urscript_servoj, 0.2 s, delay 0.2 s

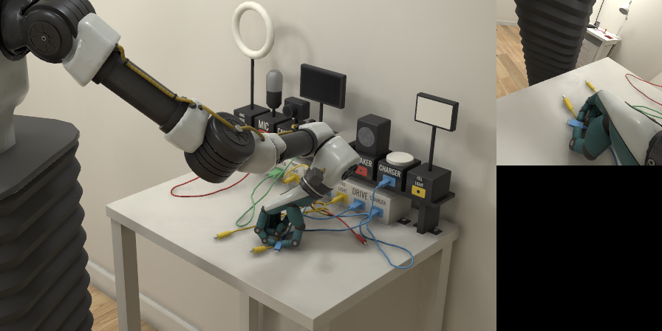R joints 8 50 63 82 -105 -99, 246 -503 -2, -31 2 -95, 8 100 -1, 5, tips 17 29 107, 19 53 108, 6 43 74, -10 40 66, -21 39 60. Torso joints 422. Base. Camera -1128 -805 809, 88 23 -41, 26 -97 1
servoj([0.1316, 0.8713, 1.0970, 1.4263, -1.8299, -1.7234])
rq_move(242)
set_thumb([0.017, 0.029, 0.107])
set_index([0.019, 0.053, 0.108])
set_middle([0.006, 0.043, 0.074])
set_ring([-0.010, 0.040, 0.066])
set_little([-0.021, 0.039, 0.060])
set_torso([0.422])
set_base([0.000, 0.000, 0.0000])

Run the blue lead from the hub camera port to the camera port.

servoj([0.1304, 0.8746, 1.1009, 1.4304, -1.8311, -1.7203])
rq_move(255)
set_thumb([0.021, 0.056, 0.091])
set_index([0.025, 0.031, 0.089])
set_middle([0.006, 0.043, 0.071])
set_ring([-0.010, 0.040, 0.063])
set_little([-0.021, 0.039, 0.057])
set_base([0.000, 0.000, 0.0002])
